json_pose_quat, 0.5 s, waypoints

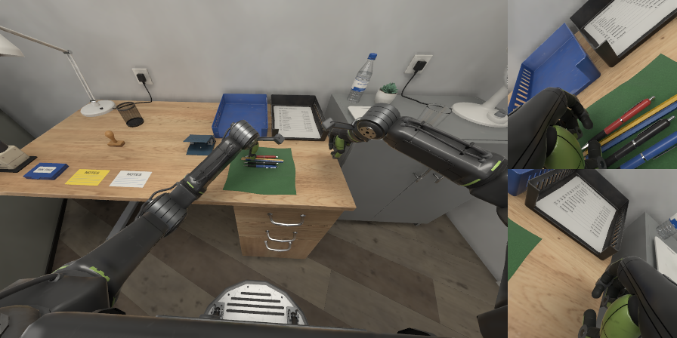R 568 -254 816, 0 1 -100, 100 -3 0, 7, tips 18 31 107, 18 63 108, 6 44 74, -10 40 66, -22 39 59. L 607 28 760, 9 -2 -100, -99 4 -9, 8, tips 17 -31 106, 18 -63 108, 6 -43 73, -10 -41 65, -22 -39 59. Base. Camera 101 2 1230, 67 4 -74, 5 -100 0
{"right": {"position": [0.568, -0.254, 0.816], "rotation": [0.003, -0.718, -0.696, -0.004], "gripper": 0.007, "thumb": [0.018, 0.031, 0.107], "index": [0.018, 0.063, 0.108], "middle": [0.006, 0.044, 0.074], "ring": [-0.010, 0.040, 0.066], "little": [-0.022, 0.039, 0.059]}, "left": {"position": [0.607, 0.028, 0.760], "rotation": [0.028, -0.691, 0.722, -0.038], "gripper": 0.008, "thumb": [0.017, -0.031, 0.106], "index": [0.018, -0.063, 0.108], "middle": [0.006, -0.043, 0.073], "ring": [-0.010, -0.041, 0.065], "little": [-0.022, -0.039, 0.059]}, "base": [0.000, 0.000, 0.000]}

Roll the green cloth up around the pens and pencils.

{"right": {"rotation": [0.002, -0.718, -0.696, -0.003], "thumb": [0.018, 0.031, 0.106], "little": [-0.021, 0.039, 0.059]}, "left": {"position": [0.670, 0.096, 0.781], "rotation": [-0.014, -0.692, 0.722, -0.012], "gripper": 0.007, "thumb": [0.017, -0.031, 0.107], "index": [0.017, -0.063, 0.108], "middle": [0.006, -0.044, 0.075], "ring": [-0.010, -0.040, 0.066]}}
